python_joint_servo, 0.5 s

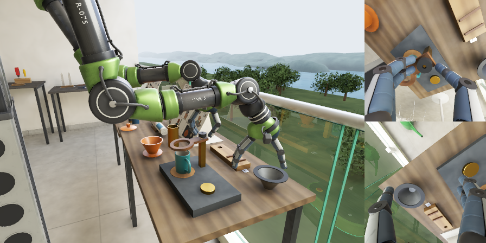R joints 20 4 91 -16 -59 -154, 518 -411 139, 0 1 -100, -74 68 1, 126, tips 0 -75 146, 12 74 146, -12 74 146. L joints -43 23 73 6 -63 169, 497 -175 177, -6 9 -99, 60 -79 -11, 39, tips 0 29 146, 12 -28 147, -12 -28 146. Torso joints 817. Base. Camera -18 -744 471, 56 77 -31, 80 -59 -1
right.servo_j([0.356, 0.074, 1.596, -0.281, -1.031, -2.687])
right.gripper.move(0.126)
right.move_thumb(0.000, -0.075, 0.146)
right.move_index(0.012, 0.074, 0.146)
right.move_middle(-0.012, 0.074, 0.146)
left.servo_j([-0.748, 0.401, 1.277, 0.106, -1.093, 2.945])
left.gripper.move(0.039)
left.move_thumb(0.000, 0.029, 0.146)
left.move_index(0.012, -0.028, 0.147)
left.move_middle(-0.012, -0.028, 0.146)
torso.move(0.817)
base.move(0.000, 0.000, 0.000)

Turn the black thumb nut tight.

right.move_middle(-0.012, 0.073, 0.146)
left.servo_j([-0.751, 0.401, 1.278, 0.089, -1.092, 2.974])
left.gripper.move(0.030)
left.move_thumb(0.000, 0.024, 0.146)
left.move_index(0.012, -0.023, 0.147)
left.move_middle(-0.012, -0.024, 0.146)
